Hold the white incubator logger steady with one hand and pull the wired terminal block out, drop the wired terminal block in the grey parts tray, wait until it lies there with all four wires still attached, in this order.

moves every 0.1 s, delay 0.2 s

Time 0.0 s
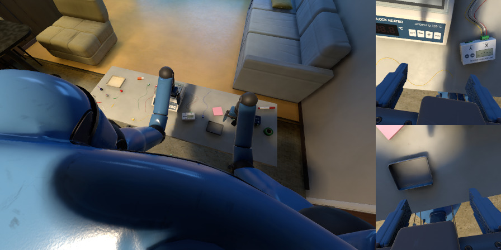C565 R570680337500600500593500463094e558646261 L473680380500600500593500463094e459644304

hold
B502504503
B506514510
B510528519
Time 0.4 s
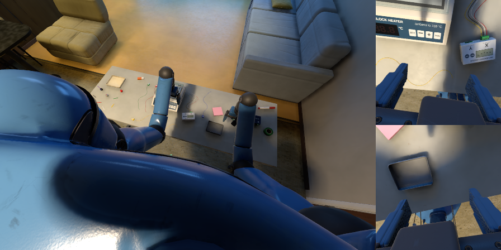C565 R570680337500600500593500463094e558646261 L473680380500600500593500463094e459644304

B514540527
B518549532
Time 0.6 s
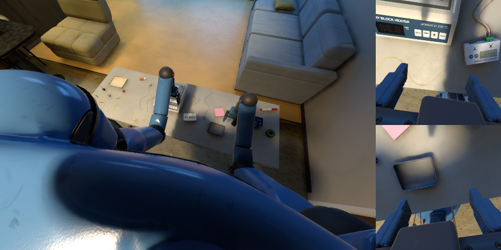C564 R569680338499600501593501463094e557646262 L472679381499600501593501463094e459644305

B520553536
B519553536
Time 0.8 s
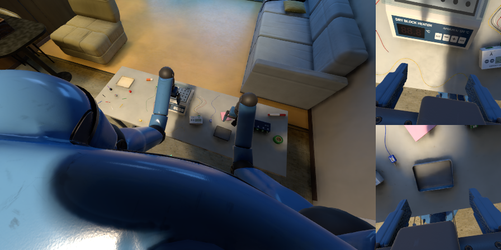C565 R569680337499600501593501463094e559646260 L472679380499600500593501463094e461644304

B518549534
B515541528
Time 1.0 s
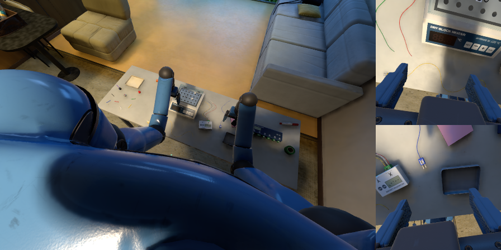C565 R570680336500600500593500463094e562646257 L473681379500600500593500463094e464644301

B511530521
B506517512
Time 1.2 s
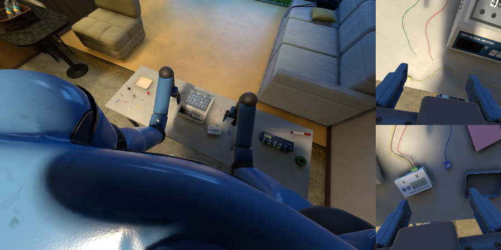C565 R570680336500600500593500463094e562645257 L473681379500600500593500463094e463644301

hold
hold
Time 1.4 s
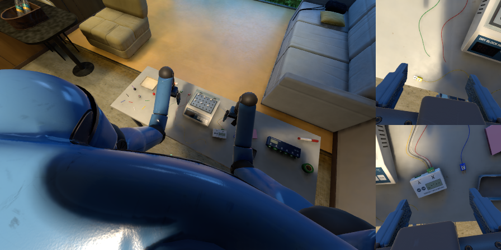C565 R571680336501600500593499463094e561646259 L473680379500600500593499463094e462644303

hold
hold
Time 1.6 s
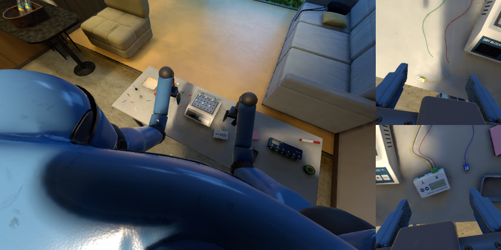C565 R570680336501600500593499463094e559645261 L473680379500600500593499463094e461644303

L498501501
hold
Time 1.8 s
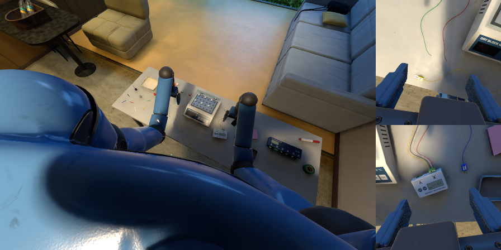C565 R569680337500600500593500463094e557646262 L472680380500600500593500463094e458644305

hold
hold
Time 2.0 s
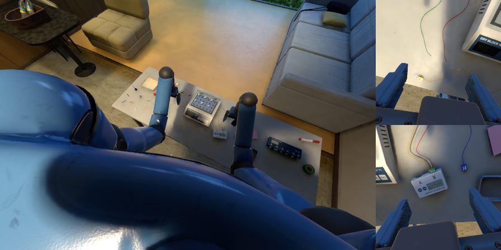C565 R570680337500600500593500463094e558646261 L473680380500600500593500463094e459644304

hold
R501502502500499500460 L512499493501505498492
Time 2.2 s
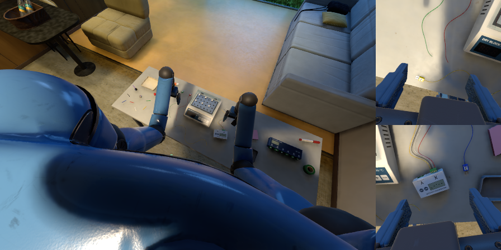C565 R570680337500600500593500463094e559646261 L473680379500600500593500463094e460644304

R500505507499499500460 L523500487502511496500
R498509509498498501460 L533502481503516495500
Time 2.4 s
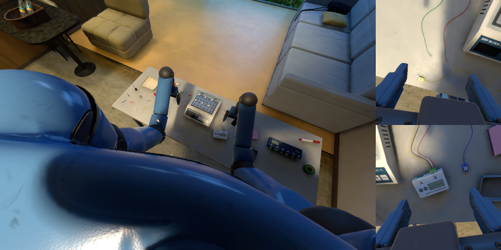C565 R570680337500600500593500463094e558646261 L473680379500600500592500462094e459644304

R498513509498497501500 L540503478504520493500
R499515508499497500460 L544504475504521492500
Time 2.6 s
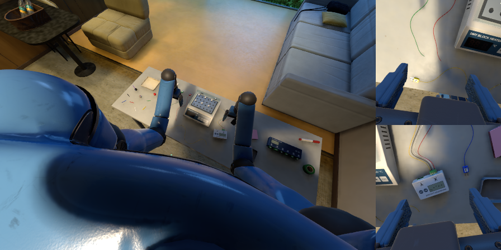C565 R570682339500600499593500464091e558645263 L479680376504600502588498452094e460645302

R500516506499497500464 L545505474504521493500
R500517504498497501500 L545507473504522493500
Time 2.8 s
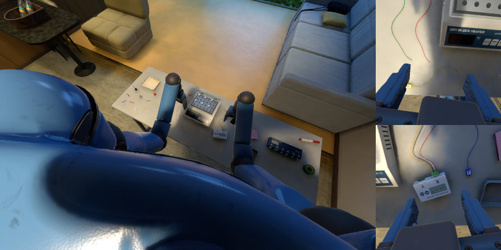C565 R570685341499600497594500466062e559644265 L489681370510599504579495439086e461647296

R500517504498497501500 L544508474504522492500
R500517504499497500500 L543509474504521492500
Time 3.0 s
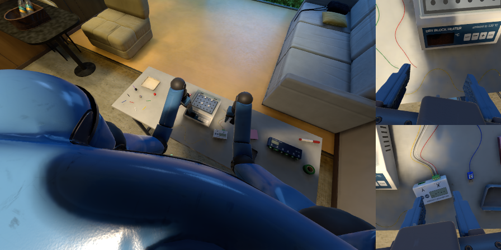C565 R569689342499600496595500468038e559643266 L499682364515599505568493427086e462649292

R499517503499498500500 L543510475504521492500
R499517502499498501500 L543512475504522492500
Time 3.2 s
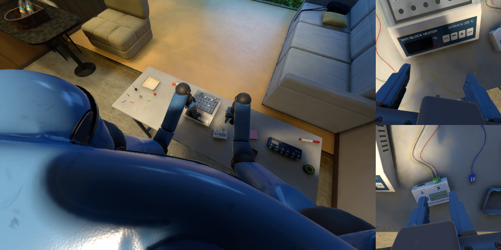C565 R569693343499600494596500471034e559643268 L508684359522597505554492416086e462650288

R500517501498497501500 L543515474504522492500
R500518500498497501500 L542517475504521492500
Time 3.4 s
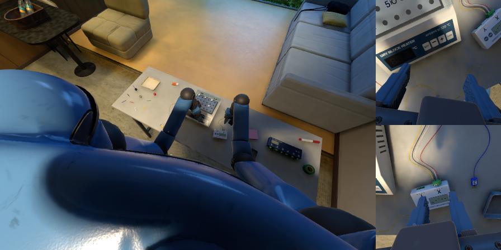C565 R569697344498600493596500472034e559642268 L518687353528596504539492408086e463650284

R500518500499497500500 L540520476503521492500
R500517500499497500500 L538524477503522492500
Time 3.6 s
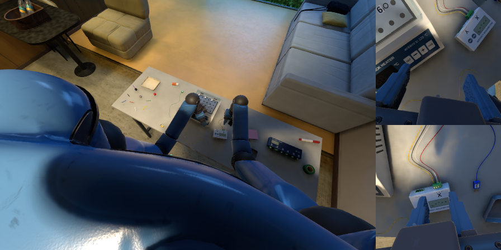C565 R569701344498600491597500475034e559642269 L528690347534594501522493403086e463651282

R499517500498497501500 L536527479504521492500
R499515500498498501500 L529528484504518493500
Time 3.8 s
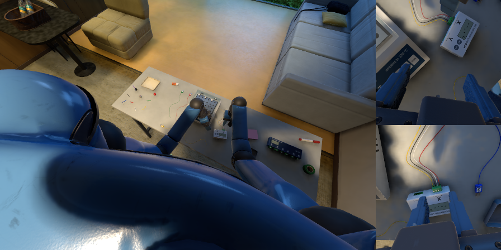C565 R569705344498600491597500477034e559641270 L536695341539592497506495400086e463651281

R500513499499498500500 L521527489503514495500
R500509499 L513523494501507497500
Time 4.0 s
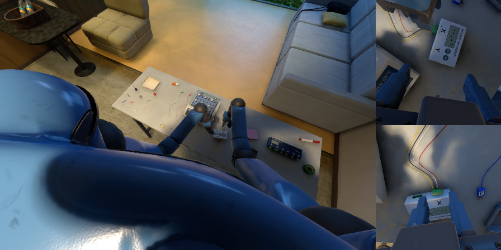C565 R569709344497599489598500479034e559640272 L544701337544590494490498401086e465651281

R500506499 L507517498
R500503500 L503509499
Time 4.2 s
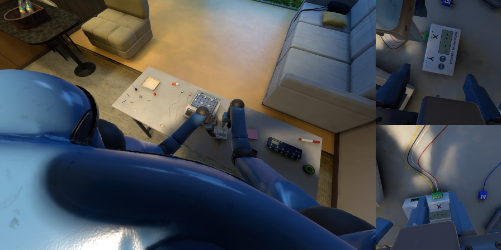C565 R569712343497599488598500480034e559640272 L548707334545589491481500402086e466650281

hold
hold
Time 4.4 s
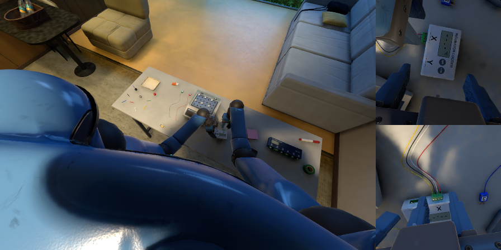C565 R569713343497599488598500480034e559640273 L549710334546588491480500402086e467650282

hold
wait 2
L499500500
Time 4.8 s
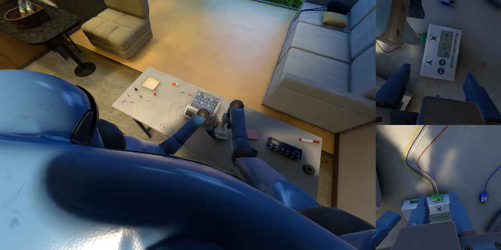C565 R569713344497599488598500480034e559640273 L549711334546588491481500402086e467650282

L499500500500501500500
hold
L500499500
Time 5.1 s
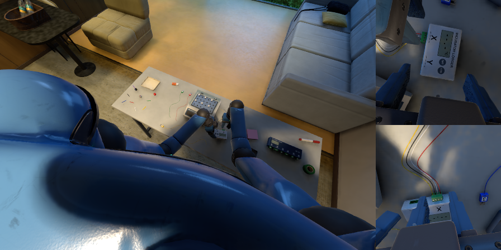C565 R569713344497599488598500480034e559640273 L549711334546588491480500402086e467650282

hold
R499501500 L500501500
R497507499 L501507499
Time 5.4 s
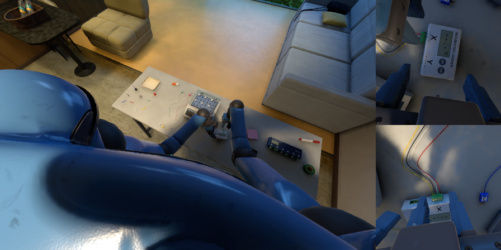C565 R569713344497599488598500480034e559640273 L549711334546588490480500402086e467650282

R496513498 L502513498
R497516497 L503517498
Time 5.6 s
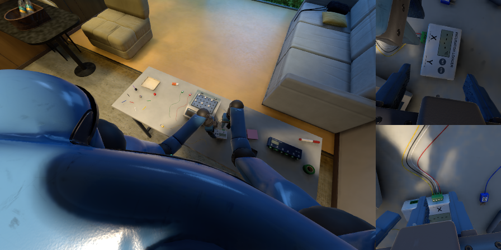C565 R569713344497599488598500480034e559640273 L549711334546588490480500402086e467650282

R498516498 L503517499501499500500
R499515499 L503514499
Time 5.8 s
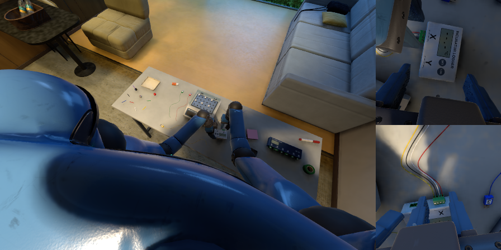C565 R568717343497599488598500480034e559640273 L549715334546588490480500402086e468650283

R500512499 L503511499500500500490
R500508499 L503508499
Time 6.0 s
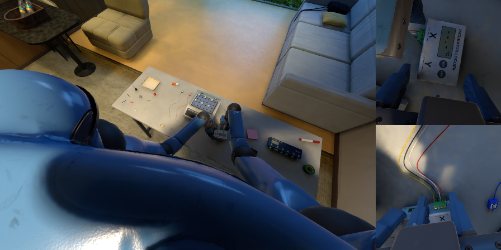C565 R568721343497599488598500480034e559639274 L550719334546588491480500402086e468650283

R500504500 L502505499
hold
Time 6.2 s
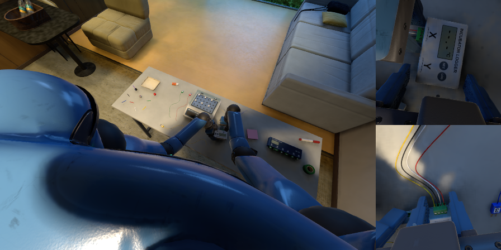C565 R568723342497599488598500480034e559639274 L551721333546588491480500402085e469650283

R500500500 L500500500
R500500500500500500466 L500500500500500500460
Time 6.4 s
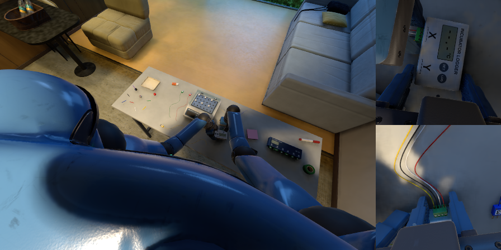C565 R568724342497599488598500480034e559639275 L551722333546588491480500402076e470649284

L500500500500500500460
L500500500500500500460
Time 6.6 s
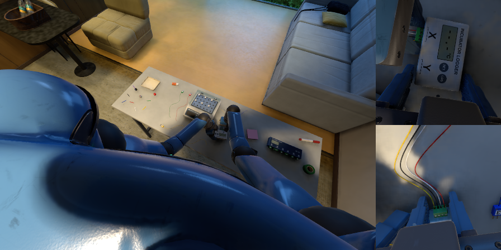C565 R568724342497599488598500480034e559639275 L551722333546588491480500402069e470649284

L500500500500500500490
L500500500500500500490
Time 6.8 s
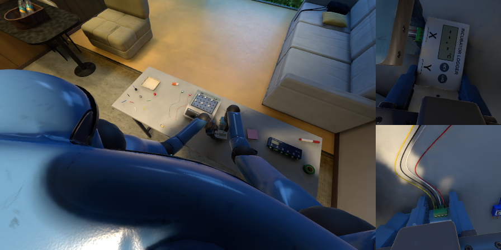C565 R568724343497599488598500480034e559638275 L551722333546588491480500402065e470649284

L500500500500500500490
hold
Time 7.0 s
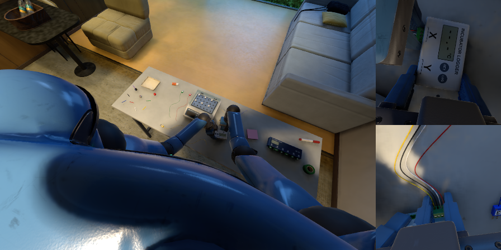C565 R568724343497599488598500480020e559638275 L551722334546588491480500402065e470649284

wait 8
R499500500
hold
hold
R496499502500498500500 L499500499500501500500
R495499504500495500500 L499500498500502500500
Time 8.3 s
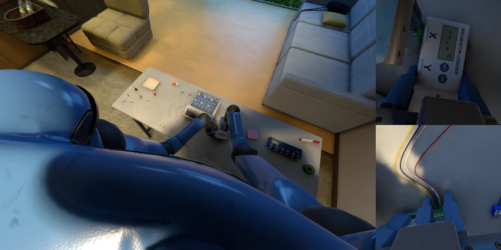C565 R568724343498599488598500480019e559638275 L551722334546588491480500402065e470649284

R496499505 L500500497500503500500
R498499505 L500500496500504500500
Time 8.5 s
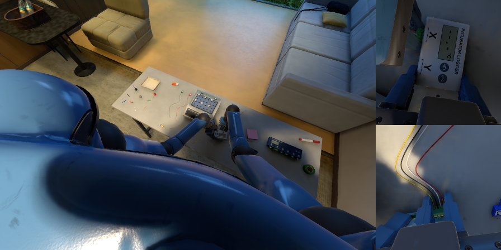C565 R567724343498599488598500482019e559638275 L551722334546588491481500402065e469649284

R503499504501505501500
R508499502502510500500
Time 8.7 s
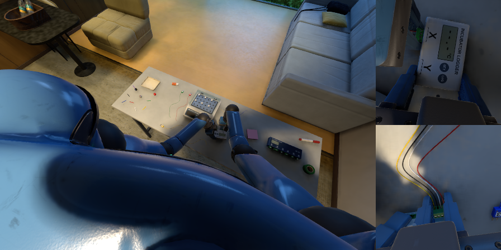C565 R567724343498599487599500485019e559638276 L551722334546588491480501402065e469649284

R507499502502508499500
hold
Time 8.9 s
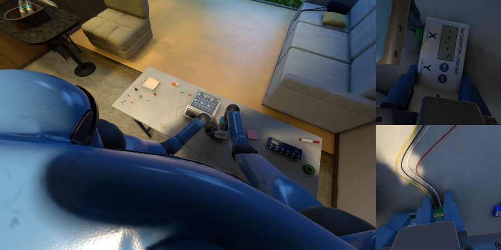C565 R568724343497599487598501479019e559637277 L551722334546588491479501402065e469649284

L498500496499502500500
hold
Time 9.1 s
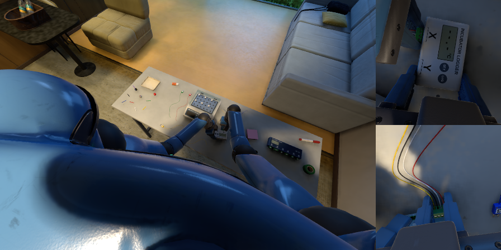C565 R568724342496599487597500475019e560638276 L551722333546588491478501402065e470649284

hold
R502499504
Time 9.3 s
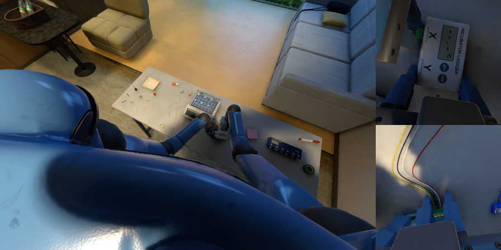C565 R568724343496599487597500475019e560638276 L551722334546588491478501402065e469649284

hold
hold
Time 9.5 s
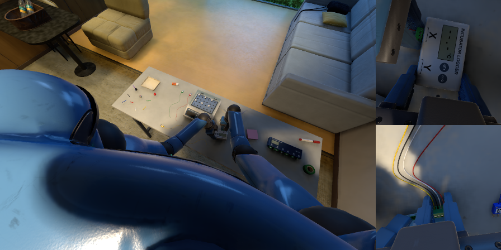C565 R568724342496599487597500475019e560638276 L551722334546588491478501402065e470649284

R498499506501494500500
R494499508501490500500
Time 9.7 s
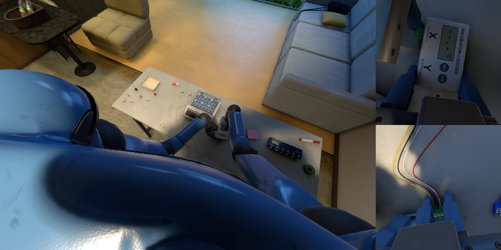C565 R568724342496599487597500475019e560638276 L552722333546588491478501402065e470649284

R495499509502493500500 L498500495499503500500
hold
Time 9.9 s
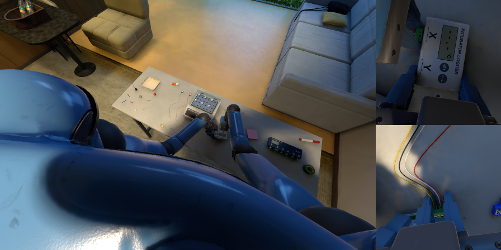C565 R567724343497599486598500481019e559637277 L551722334546588491479501402065e469649284

R504499505503505500500 L500500494499505500500
R508499503503510500500
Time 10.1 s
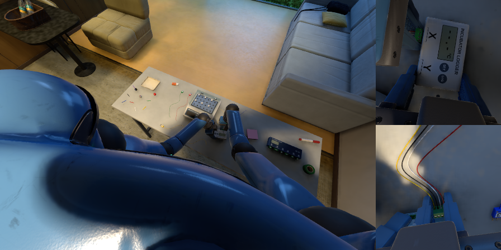C565 R567724343498599486599500484019e559636278 L551722334546588492480501402065e469649284

R508499503502507499500
R505499505
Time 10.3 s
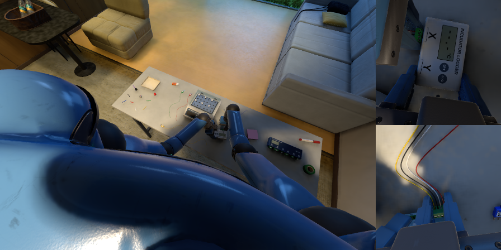C565 R568724343496599486598501479019e560637278 L551722334546588491479501402065e470649284

R499499507502495499500
R494499509502490499500
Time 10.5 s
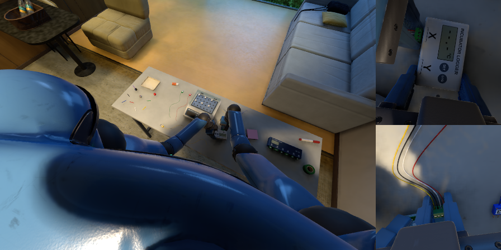C565 R568724343496599486597500475019e560637277 L551722334546588491478501402065e470649284

R495499509503493500500
R498499507503499500500
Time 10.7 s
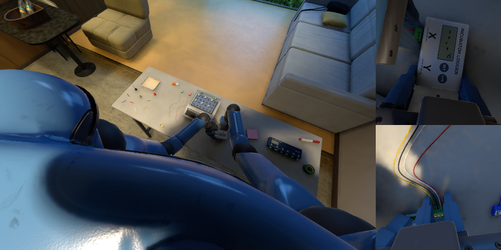C565 R567724343497599486598500481019e560637278 L551722334546588491479501402065e470649284

R504499505502505500500
R508499503502510500500
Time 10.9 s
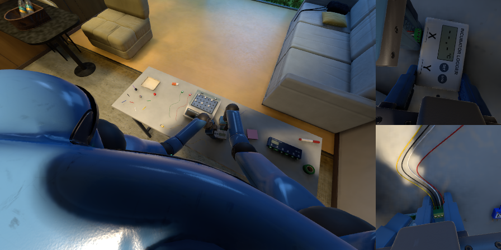C565 R567724344498599486599500484019e559636278 L551722334546588492480501402065e469649284

R508499503503508499500
R505499505502502499500
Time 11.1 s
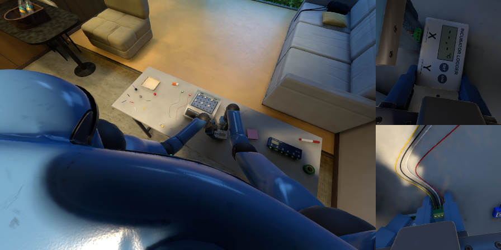C565 R568724343497599486598500479019e560636278 L551722334546588491479501402065e470649284

R499499507502495499500
R494499509502489499500
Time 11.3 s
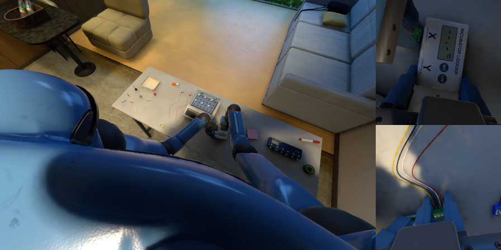C565 R568724343496599487597500475019e560637277 L551722334546588491478501403065e470649284

R495499508502492500500
hold
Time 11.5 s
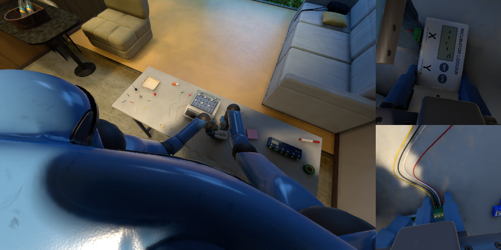C565 R568724344497599486598500480019e560636278 L551722334546588491479501402065e470649284

R504498505503506500500
R508498503503512500500
